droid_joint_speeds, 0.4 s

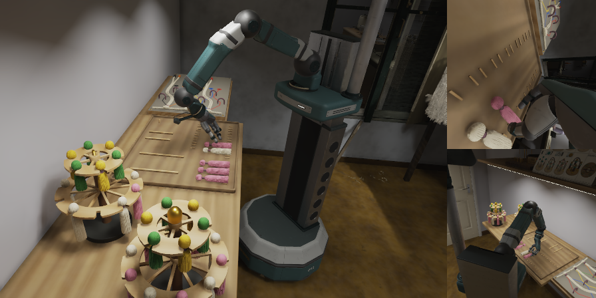R joints 9 57 86 80 116, 467 -39 46, -27 59 -76, -77 -61 -20, 20, tips 15 22 124, 15 71 125, 6 43 74. Torso joints 708. Base. Camera 1049 901 658, -47 -72 -51, -85 52 6

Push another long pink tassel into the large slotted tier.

[-0.06, 0.07, 0.02, -0.09, 0.00, 0.79, 0.000, 0.000, 0.000, 0.000, 0.000, 0.000, 0.000, 0.000, 0.000, 0.000, 0.000, 0.000, 0.000]
